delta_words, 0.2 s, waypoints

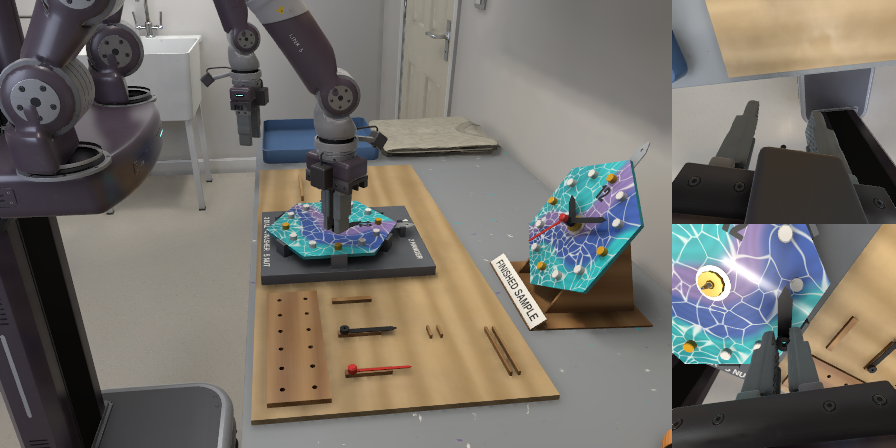R 2 424 829, 0 100 0, 74 0 -67, 14. L -200 400 1229, 0 100 0, -19 0 -98, 51. Base. Camera 530, 0 46 89, 100 0 0

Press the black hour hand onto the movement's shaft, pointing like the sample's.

R left 4 up 9 away 58 ccw 18 close 14 L right 0 B500500500
